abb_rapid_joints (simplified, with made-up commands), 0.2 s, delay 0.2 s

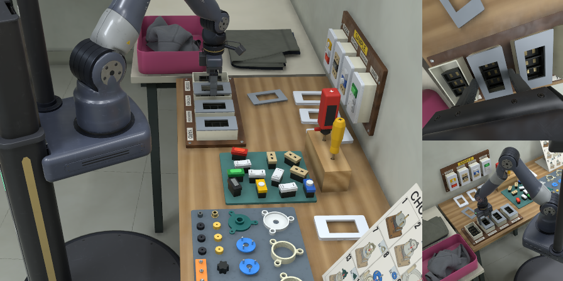R joints -17 44 97 0 39 41, 457 123 67, -1 0 -100, -41 -91 1, 69. Torso joints 532. Base. Camera -271 -1237 943, 38 72 -58, 89 -46 2
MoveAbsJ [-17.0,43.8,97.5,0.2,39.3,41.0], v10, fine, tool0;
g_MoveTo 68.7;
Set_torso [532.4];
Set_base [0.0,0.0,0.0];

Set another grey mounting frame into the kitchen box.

MoveAbsJ [-17.1,45.1,97.4,0.2,38.1,41.1], v30, fine, tool0;
g_MoveTo 58.7;
Set_base [0.0,0.2,0.0];
